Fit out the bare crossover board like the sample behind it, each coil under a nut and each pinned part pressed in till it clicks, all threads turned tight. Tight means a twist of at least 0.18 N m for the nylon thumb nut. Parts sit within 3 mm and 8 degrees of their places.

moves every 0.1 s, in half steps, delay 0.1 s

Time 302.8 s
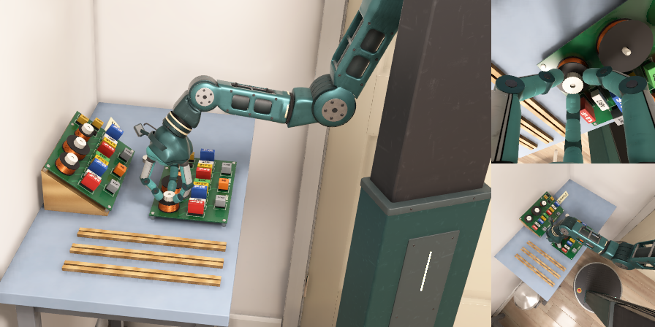C531 R476723583500600500593500536028t500478652i519511652m481511652e558666591

R500498500500478500500
R500498500500450500500
R500500500500416500500
R498500500500396500500
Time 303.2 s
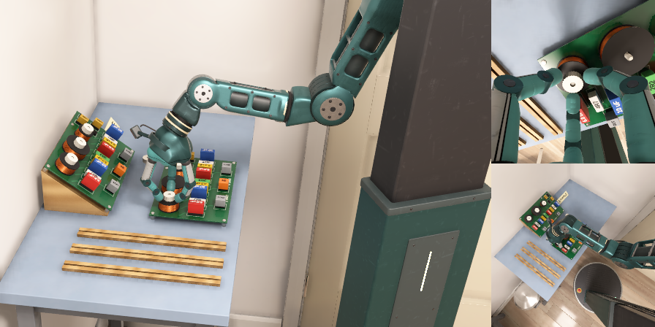C531 R476723583501600500585499553029t500477652i520511652m480511652e557665592

R498500500500390500500
R498498500500388500500
R498498500498388498500
R498500500498388498500
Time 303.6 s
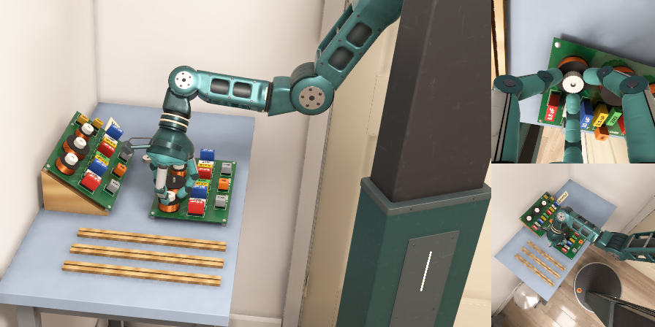C531 R476723583500600501521499598030t500477652i520511652m480511652e545661595

R498500500500388498500
R500498500500388500500
R500498500500390500500
R500500500500390498500
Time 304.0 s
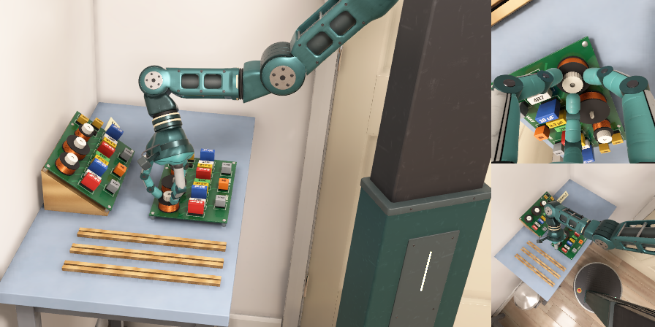C531 R476723583500600500441500581030t500477652i520511652m480511652e530650594

R500498498500388498500
R502498498500388500500
R502500498500388500500
R502500498500388500500
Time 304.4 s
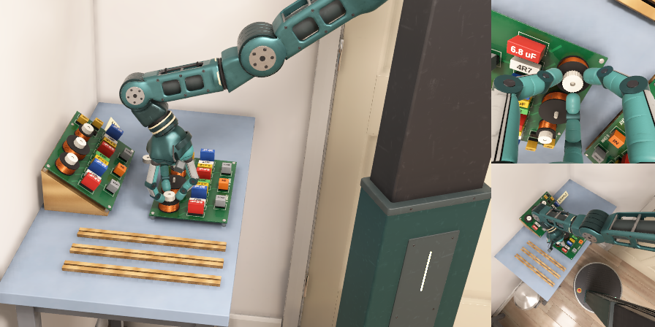C531 R476723583500600500401500511030t500477652i520511652m480511652e519639588

R502500500500388500500
R502500500502390500500
R500500500502388500500
R502500500500388500500
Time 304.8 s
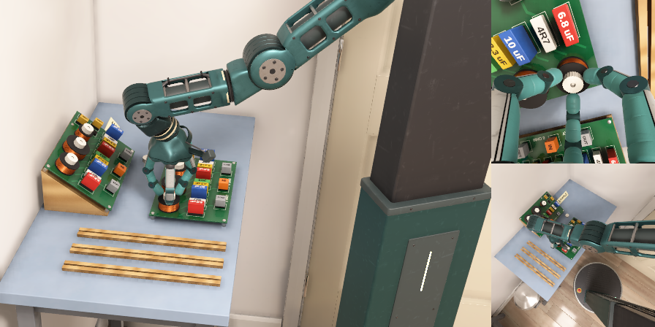C531 R476723583500600500425500434030t500477652i520511652m480511652e524644582

R502500500500388500500
R502500502500388500500
R502500502500388500500
R502502502502390500500
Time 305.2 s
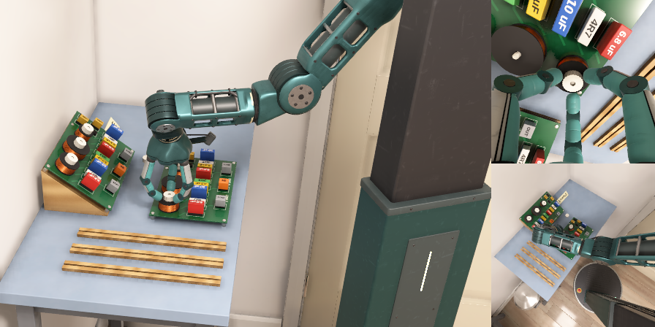C531 R476723582500600499499499400030t500477652i520511652m480511652e539656581

R502502500500390500500
R502500500500388500500
R502500502500388500500
R500500502500406502500t500504500i496498500m503498500
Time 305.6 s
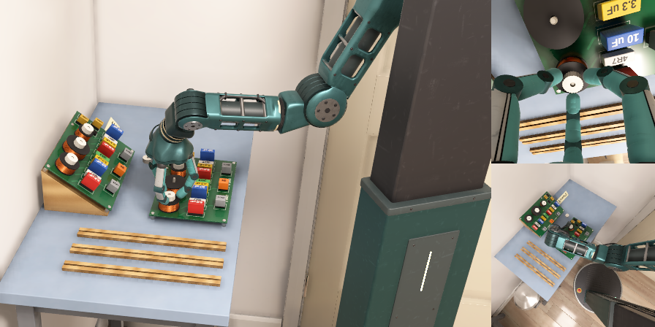C531 R476723582501600500573499432030t500477652i520511652m480511652e553664585

R498502502498436502500
R500502500500464500500t500504500i496498500m503498500
R500502500500486500500t500504500i496498500m504498500
R500502500500520500500t500501500i497499499m502499500
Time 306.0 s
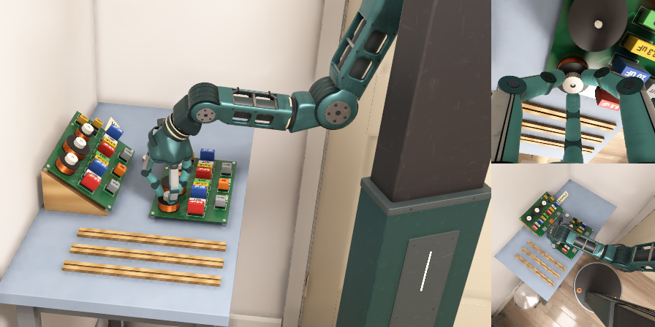C531 R476723583500600501597500477023t500480652i517510653m483510652e558666588

R502502500500568500500t500505498i492495496m507496497
R502502500500598500500t500509495i487492492m513493493
R500502500500608500500t500511494i486492492m514492492
R500500500500610500500
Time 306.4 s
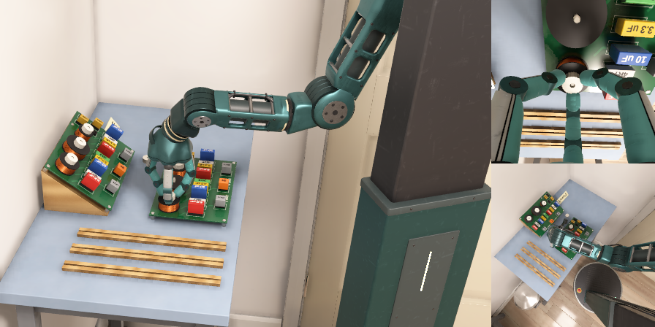C531 R476723583500600500580500440020t500481652i515509652m484509652e555664586

R500500500502610500500
R500500500502608500500
R500498500500610500500t500510496
R498498500500610500500
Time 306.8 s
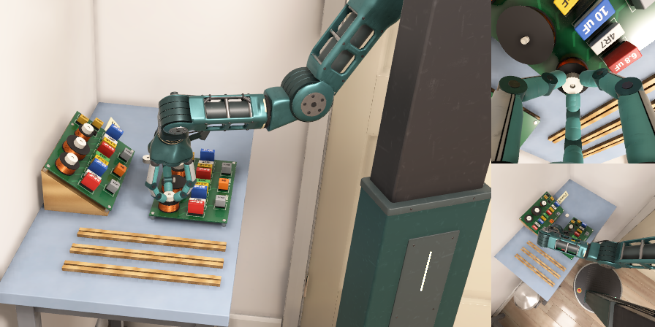C531 R476723582500600500512500401019t500482651i515509652m484509652e541658581

R498500500500610498500
R500500500500608500500
R500498500500608500500
R500498502500610500500
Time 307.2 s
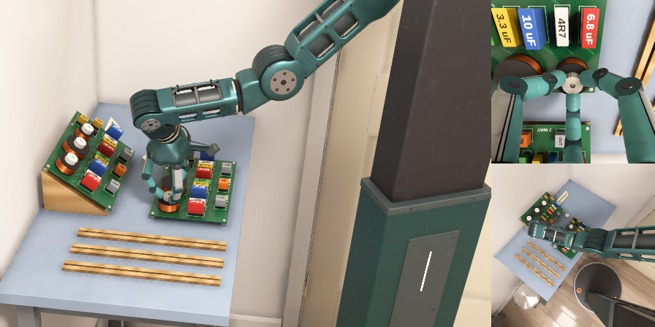C531 R476723582500600500436500423019t500482652i515509652m485509652e526646581

R500498502500610500500t500509496i489493494m511493494
R500498502500608500500t500510495i487492493m513492493
R500500502500610500500m513492493
R500500502500610500500m513492493
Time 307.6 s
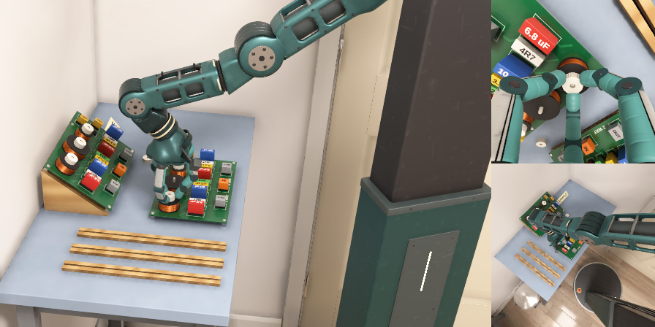C531 R476723582500600501400500494019t500482652i515509652m484509652e518638586

R500498502500610500500
R500498502500608502500
R500500502500608502500
R502500502500610502500
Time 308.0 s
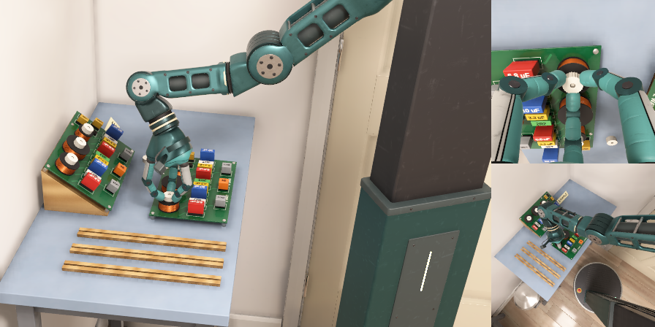C531 R476723583501600501427500568019t500482651i515509652m484509652e526646593

R502498500500610502500
R502498500500610502500
R502500500500610502500
R502500500501610504500
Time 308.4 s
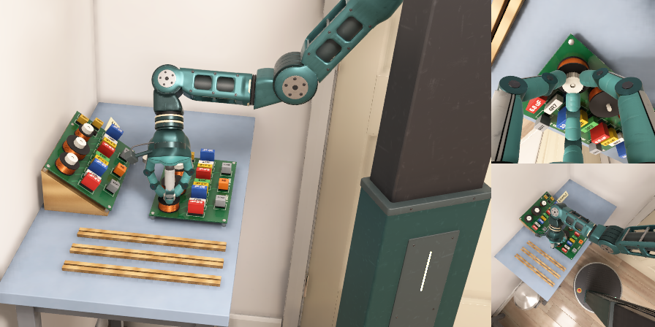C531 R476723583502600501500499600019t500482651i515509652m484509652e540658595

R502498500501610504500
R502498500502610502500t500505498i493496497m506496497
R502500500502610502500t500501500i499500500m500500501
R500498500501586504500t500499500i501500500m499501500
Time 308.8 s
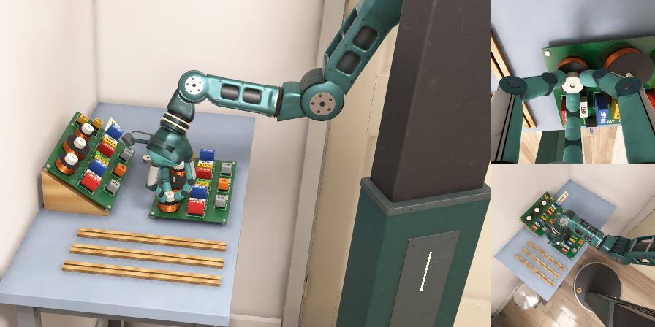C531 R476723583502600500573499569020t500481651i515509652m485509652e554664593

R500498500501542504500t500499500i501501500m499501500
Rt500498499i501501499m498501499
R500500500
hold
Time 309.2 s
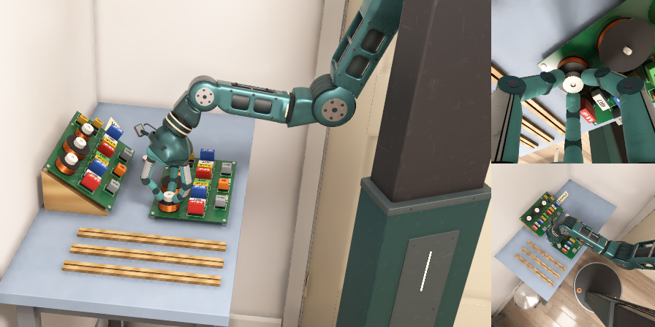C531 R476723583501600499593500536024t500480652i518510652m482510652e558666591

R500500500502492500500
R500498500502476500500
R500498502500450500500
R500500502500420500500
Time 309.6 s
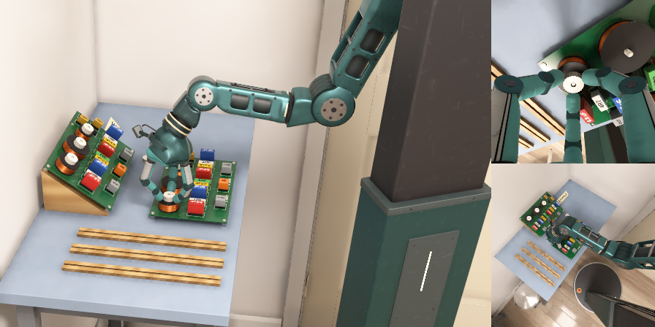C531 R476723582501600500590499543026t500479651i518510652m482511652e557666592

R498500502500402500500i501501500
R498500500500396500500m499500500
R498498500498394500500t500500501
R498498500498394498500t500499501i501501501m499501501
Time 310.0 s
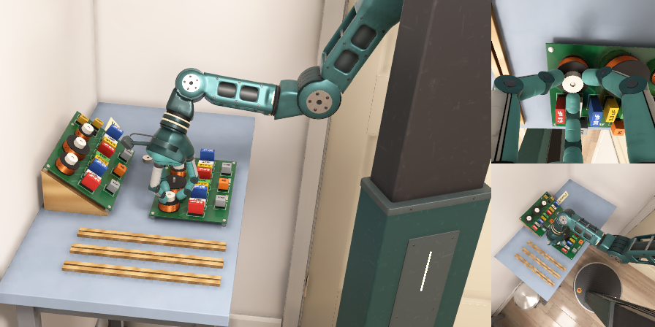C531 R476723583500600501544499590026t500478651i519511652m481511652e549663594

R498498500500392498500
R500500500500392500500t500499501
R500500500500394500500
R500500500500394498500t500499500
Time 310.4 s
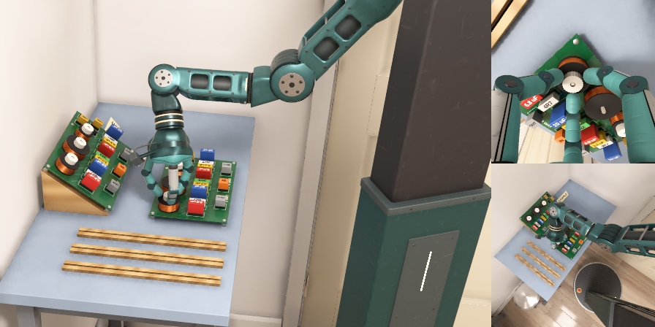C531 R476723583500600501466499594029t500478652i520512653m480511652e535654595

R500498498500394498500
R500498498500394500500
R500500498500394500500
R500500498500394498500
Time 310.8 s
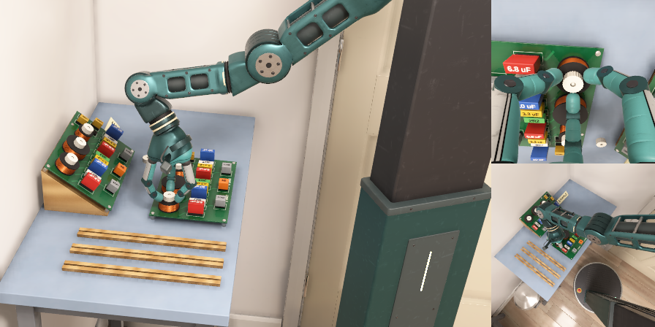C531 R476723583500600501409500542030t500477652i520512653m480511653e522643591

R500498498500394498500
R502498500500392500500
R504500499500392500500
R504500499500396500500
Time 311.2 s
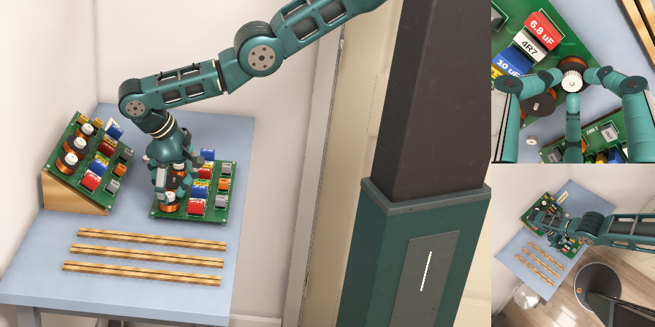C531 R475723583500600500407500464030t500477652i520512653m480511653e519639584

R500500500500394500500
R502500500502394500500
R502500500502394500500
R502502502500394500500
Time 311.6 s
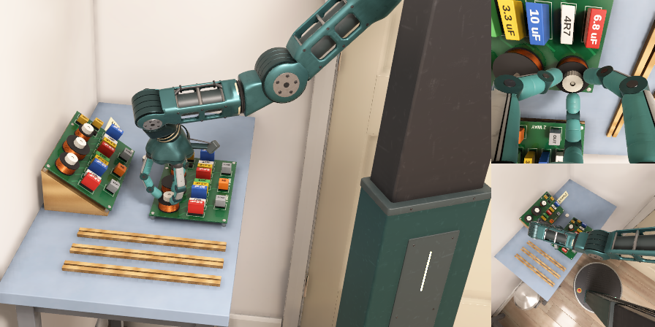C531 R476723582500600500460500408030t500477652i520512653m480511653e531650580

R502502502500392500500
R502500502500394500500
R502500500500396500500
R502500500500394500500
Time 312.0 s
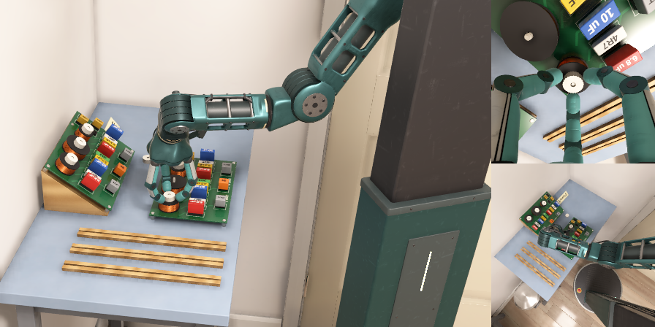C531 R476723583501600500537500407030t500477652i520512653m480511653e546660582

R500500502500408500500t500504500i495497500m504497500
R498502502500436502500
R500504500500466502500t500504500i495497500m505497500
R500502500500486500500t500504501i499499500
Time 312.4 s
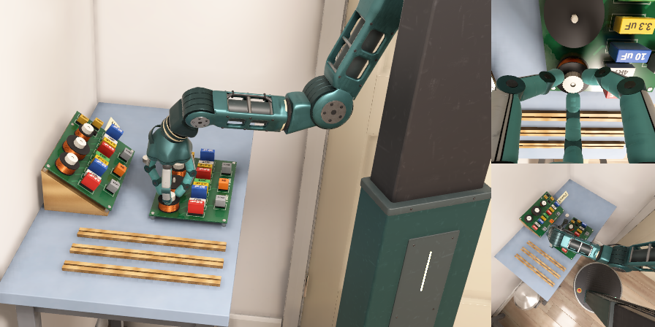C531 R476723583500600501586500449024t500479652i517510653m483510653e555665586

R500502500498520498500t500503499i493496497m506497497
R500502500498564500500t500511494i484491490m515491491
R502504500500594500500t500515492i479488487m520488488
R500502500502604500500t500514493m518489489
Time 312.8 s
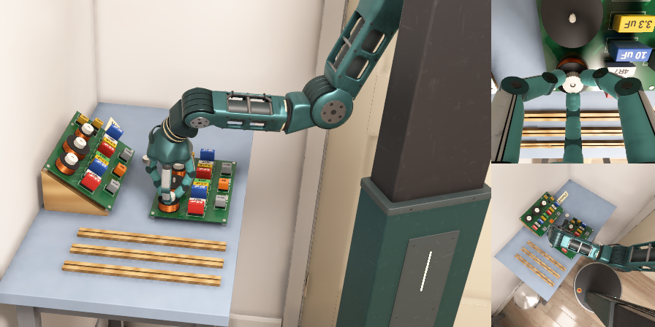C531 R476723582500600500577500436020t500481652i515509652m485509652e554664586

R500500500502604500500t500517491i478487486m522487486
R500500500500604500500t500518490i476486484m524486484
R500500500500604500500
R500500500500604500500
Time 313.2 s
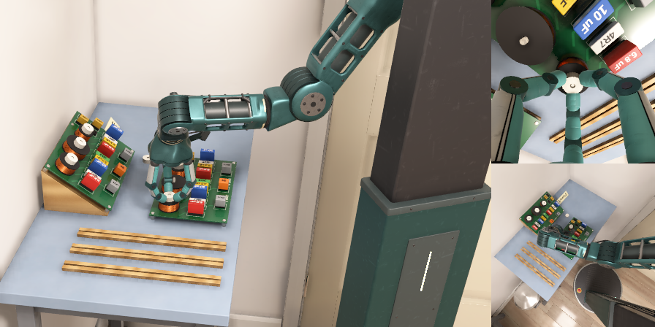C531 R476724582500600500510500401018t500482651i515508652m485509652e541657581

R500500500500604500500
R500500500500604498500
R500500500500604498500
R500500500500604500500
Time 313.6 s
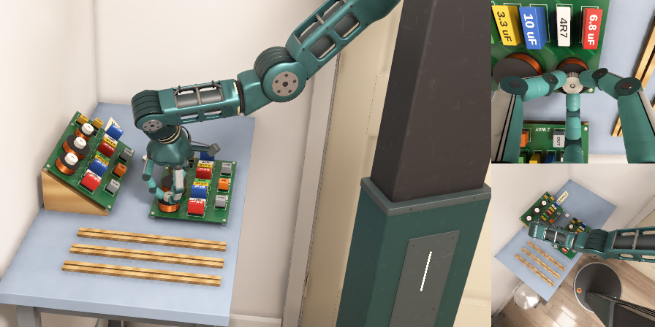C531 R476724582500600500438500422018t500482651i515508652m485509652e527647581

R500500502500604500500t500516492i479488487m521488487
R500498502500604500500t500512494i484490491m516490491
R500500500500604500500
R500500500500604500500t500514493i481489489m519489489
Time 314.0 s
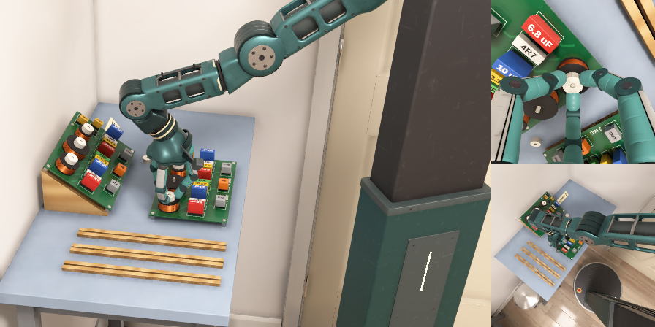C531 R476724583500600500401500488018t500482651i515509652m485509652e517637586

R500500502500604500500t500516492i479488487m521487487
R500500502500604500500t500515493i481489489m519489488
R500500500500604500500t500515492i480488488m520488487
R502500500500606502500t500517491i478487486m522487485
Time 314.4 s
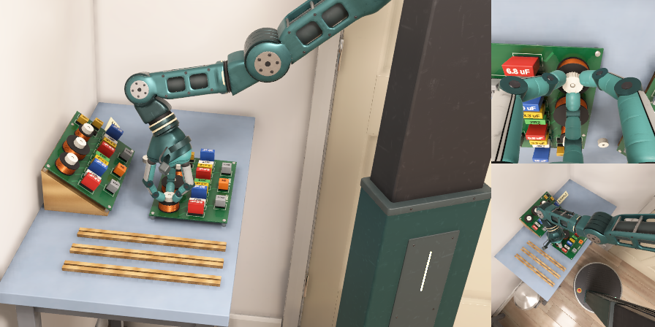C531 R476724583501600501421500561018t500482651i515509652m485509652e524645593

R502500500500604502500t500518490i477486485m524486484
R502500500500604500500
R500500500500606500500
R502500500500606502500
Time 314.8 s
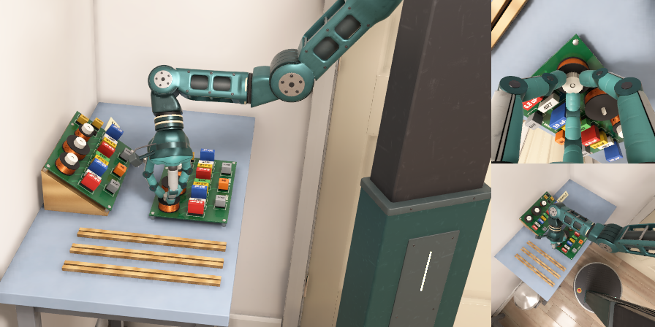C531 R476724583501600501486499599018t500482651i515509652m485509652e538656595

R502500500500606502500
R502500500500606500500
R500500500500606500500
R502500500500606502500
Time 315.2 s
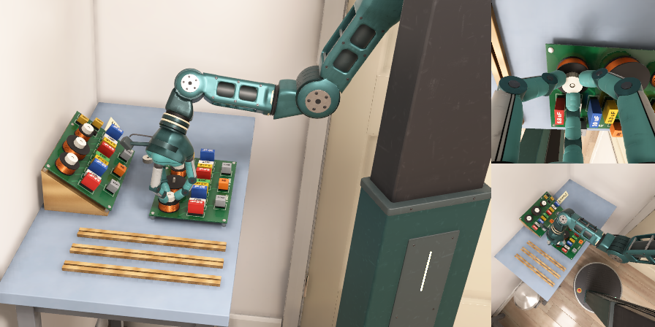C531 R476724583501600500559499580018t500482651i515508652m485509652e552664594

R500498498500582502500
R500498498500542502500
Rt500520490m522486485
hold
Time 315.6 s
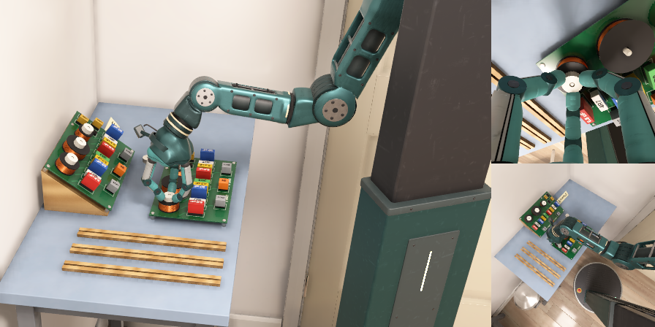C531 R476724583500600500593500537018t500481651i514508652m485508652e558666591

hold
Rt500510496i488493494m512492494
Rt500499500i499500500m501500500
Ri501500500m499500500
Rt500498500i501501500m499501500
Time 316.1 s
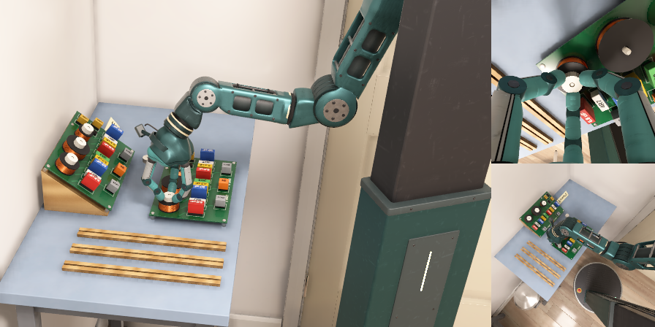C531 R476723583500600500593500536020t500480652i515509652m485509652e559666591

Rt500498500i501501499m499500499
hold
Rt500500499
hold
Rt500501500
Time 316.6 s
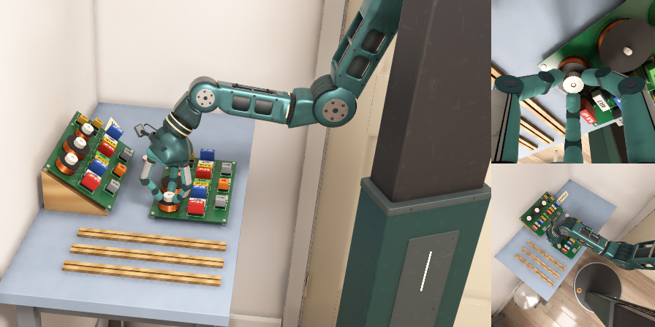C531 R476723582500600500593500536025t500479651i518510652m483510652e558666591

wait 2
R500498500500484500500
R500498502500466498500
R500498502500438498500
R500498502500416500500
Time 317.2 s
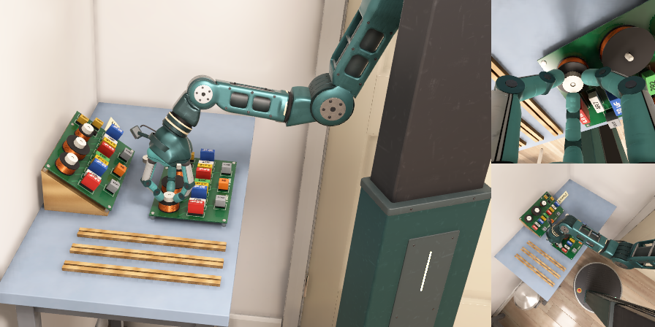C531 R476723583501600501585499552025t500479652i518510652m483510652e557666592

R500500500500406500500
R500500500500404500500i501501500m498501500
R498500500498402498500
R498500500498402498500
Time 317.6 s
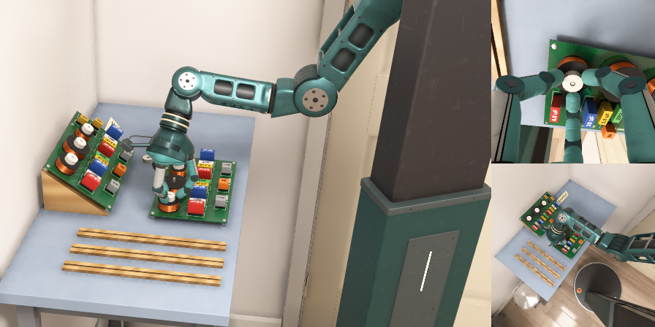C531 R476723583500600501532499595025t500479652i518510652m482510652e549662594

R498498500500402500500t500499500i501501500
R500500500500402500500
R500500500500404498500m499501500
R500498500500408498500t500501501i499499501m501499501
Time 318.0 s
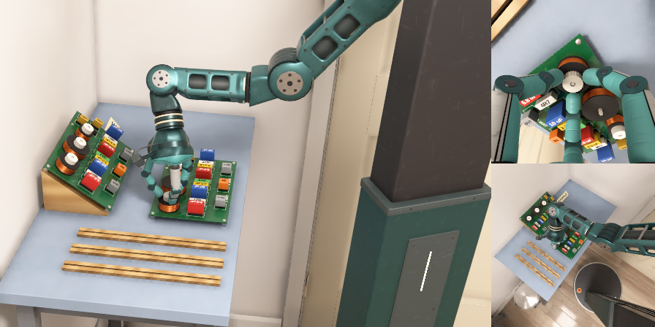C531 R476723583500600500460500592028t500478652i519511652m481511652e535654595

R500500498500428500500t500503501i497498501m503498501
R500502498500452500500
R502502500500476500500t500505500i495497500m505497500
R500500502500500500500t500506498i493496497m507496497
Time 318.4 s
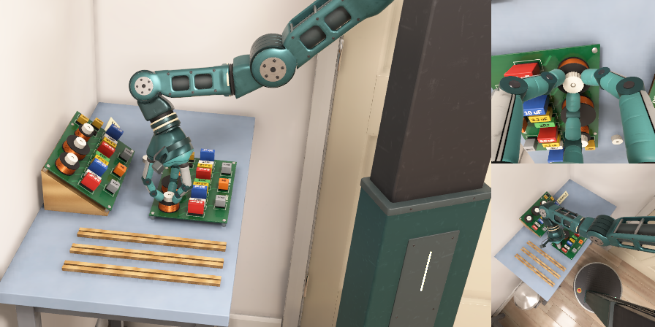C531 R476723583500600500423500564023t500480653i517510653m483510653e526646593

R500502502500538500500t500513493i483490490m516491490
R500502502500574500500t500518490i476486484m523487484
R500500502500592500500t500516491i479488487m520488487
R500500500500596500500t500519490i476486484m523487485
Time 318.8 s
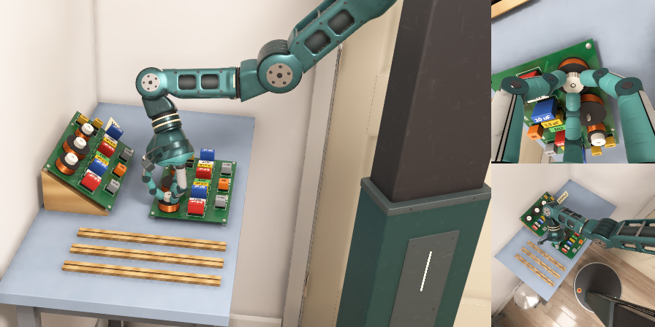C531 R476724583500600500449500586019t500482652i515509652m485509652e530650594

R500500500500596500500
R500500500500594502500
R502500500500596502500
R500500500500596502500
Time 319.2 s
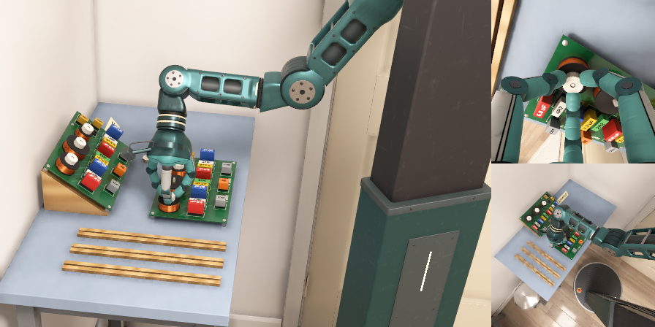C531 R476724583501600501516499599019t500482652i515509652m485509651e542659595

R500500500500596500500
R502500500500596500500
R502500500500596502500
R500500500500588502500
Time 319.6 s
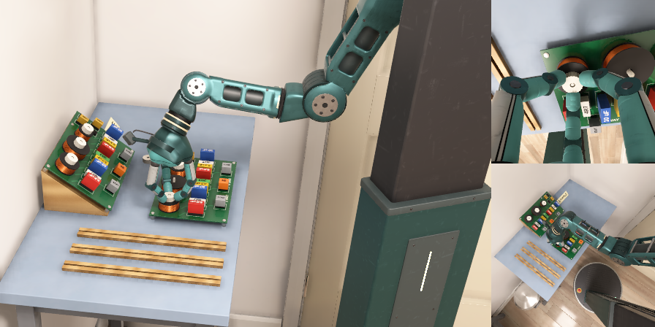C531 R476724583501600500576499565018t500482652i515508652m485509651e554664593

R500500500500556502500
R500500500500522500500
Ri478486485
hold
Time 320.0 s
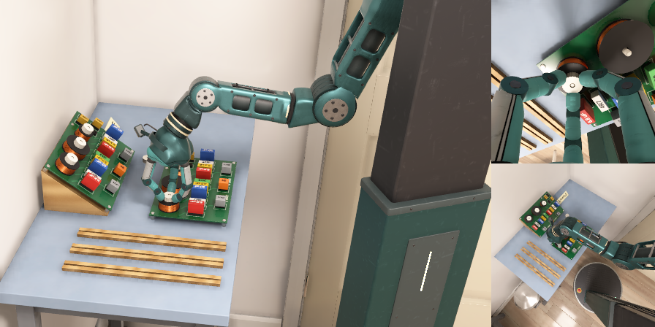C531 R476724583500600500593500537019t500482652i515508652m485509652e558666591

Rt500515493i483490490m518489490
Rt500505498i494496497m506496497
Rt500499500i501500500m499500500
Rt500499500
Rt500499500i501501500m499501500
Rt500498500i502501500m499501500
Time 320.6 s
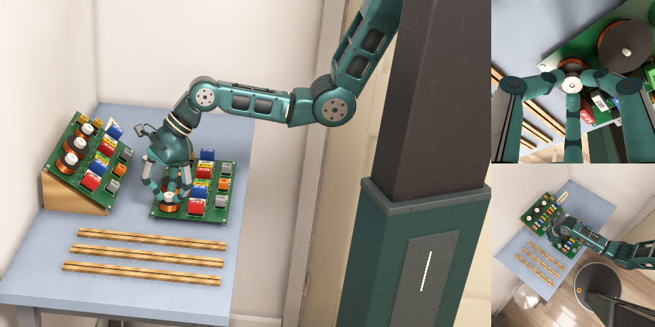C531 R476723583500600500593500537023t500480653i516509652m483510652e558666591

Rt500495500i505503500m496502500
Rt500494500i506503500m495503500
Ri504502500m496502500
Rt500499500
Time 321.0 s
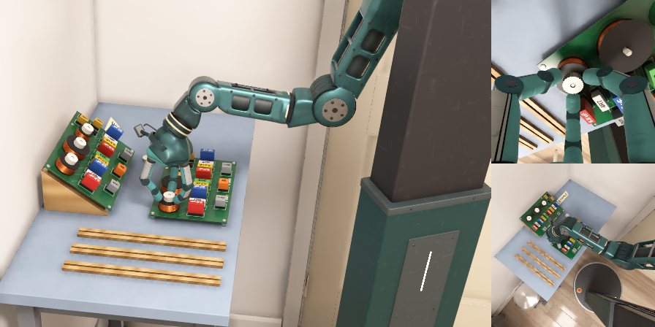C531 R476723583500600500593500536031t500475653i520512652m480512652e558666591

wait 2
R500498500
hold
R500494500
R500480500
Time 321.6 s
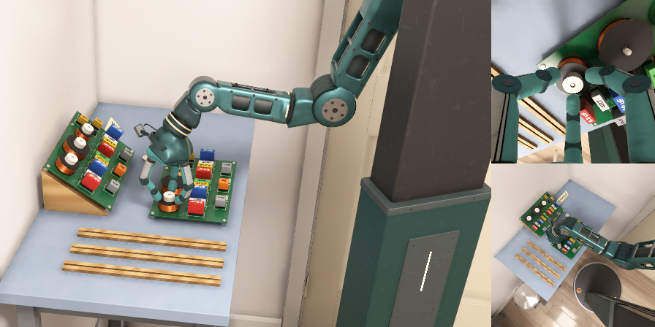C531 R476723583500600500593500536035t500474653i522513652m478513652e558666591

R500466502500496500500
R498466509500476500500t500504499i496498499m505497499
R493474520500450500500t500501500i500500501m501499500
R491486528500426500500
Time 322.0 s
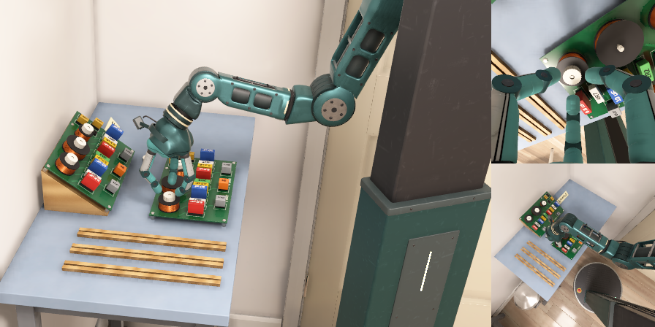C531 R476718583500600500590500543033t500475652i521512652m478513652e557666592

R488494533500410500500i501501501
R486500535500404500500
R486500535500402500500
R486500535500402500500
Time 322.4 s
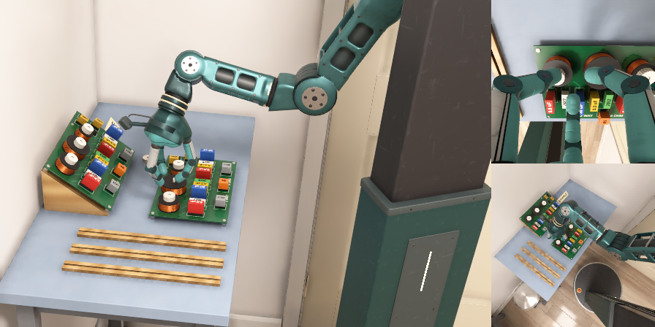C531 R474716590500600500548500588032t500476652i521512653m479512652e548662597

R488500535500404500500
R488500535500404500500
R488498535500404500500
R488498533500406500500
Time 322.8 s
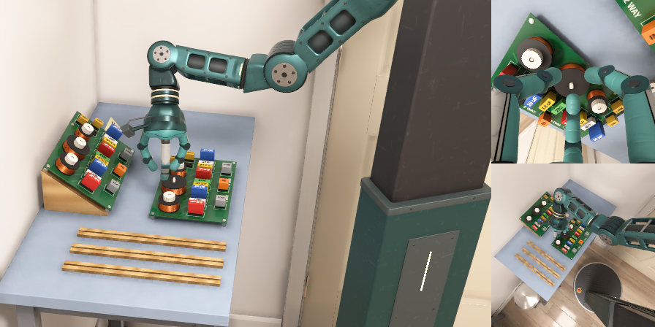C531 R471716598500600500478500598032t500476652i521512653m479512652e532651602

R487500531500408500500
R491500530503408506500
R493500530506406511500
R494502532508404513500
